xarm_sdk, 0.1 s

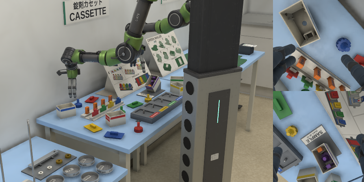R 562 30 189, 0 0 -100, 100 0 0, 126, tips 0 -75 146, 12 74 147, -12 74 147. L 494 473 126, 0 -1 -100, 91 -42 0, 81, tips 0 50 146, 12 -48 147, -12 -48 147. Base. Camera -1414 1069 860, 83 -43 -35, -46 -89 0
right.set_servo_cartesian([561.8, 30.1, 188.5, -179.9, 0.1, 90.0])
right.set_gripper_position(850)
right.move_thumb(0.0, -74.8, 145.6)
right.move_index(11.5, 73.6, 146.7)
right.move_middle(-11.5, 73.6, 146.7)
left.set_servo_cartesian([493.8, 473.0, 125.6, 179.9, 0.4, 65.0])
left.set_gripper_position(547)
left.move_thumb(0.0, 49.7, 145.9)
left.move_index(11.5, -48.5, 146.9)
left.move_middle(-11.5, -48.5, 146.9)
base.move(0.0, 0.0, 0.0)

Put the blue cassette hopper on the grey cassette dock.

right.set_servo_cartesian([562.1, 30.0, 188.3, -179.9, 0.1, 90.0])
left.set_servo_cartesian([479.2, 509.1, 105.4, 179.9, -0.1, 83.0])
left.move_thumb(0.0, 49.3, 145.9)
left.move_index(11.5, -48.2, 147.1)
left.move_middle(-11.5, -48.2, 147.1)
